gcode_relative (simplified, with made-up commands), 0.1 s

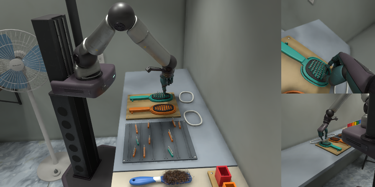R 419 174 59, 1 -2 -100, -28 96 -2, 12, tips 15 28 125, 15 66 126, 7 44 74, -10 40 66, -21 39 59. Base. Camera 604 -876 647, -26 83 -49, 96 27 -6

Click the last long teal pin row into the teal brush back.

G91 G1 X0.8 Y-0.1 Z3.5 A0.0 B0.0 C0.0 S22.6
M100 (thumb) 0.4 -3.4 -0.3
M100 (index) 0.0 2.4 0.0
